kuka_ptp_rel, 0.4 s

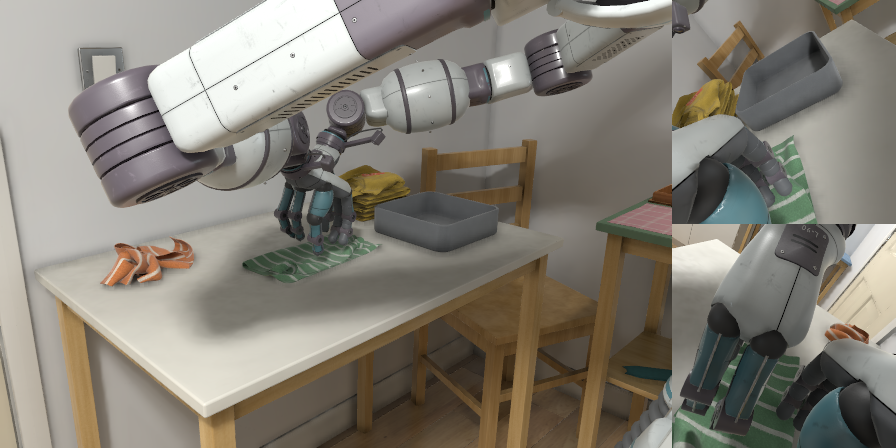R joints 75 45 -79 86 97 -51 -51, 693 -144 47, 0 0 -100, 17 99 0, 49, tips 21 23 153, 30 93 155, 6 93 155. L joints 75 28 -84 95 76 -48 -24, 607 -101 49, 1 -1 -100, -9 100 -1, 49, tips 21 -23 153, 30 -93 155, 5 -93 155. Torso joints 527. Camera -117 753 439, 61 -73 -30, -77 -64 0

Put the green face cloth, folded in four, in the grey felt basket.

R: PTP_REL {A1 -0.31, A2 -2.99, A3 0.31, A4 -3.04, A5 1.60, A6 -2.61, A7 -5.75}
R: GRIP(50.4)
R: SET_middle({middle_x -0.1, middle_y 1.8, middle_z 0.1})
L: PTP_REL {A1 -0.23, A2 -2.08, A3 -0.19, A4 -3.21, A5 4.42, A6 -1.10, A7 -8.38}
L: GRIP(51.0)
L: SET_thumb({thumb_x -0.2, thumb_y 1.1, thumb_z 0.0})
L: SET_middle({middle_x 0.0, middle_y -0.9, middle_z 0.1})
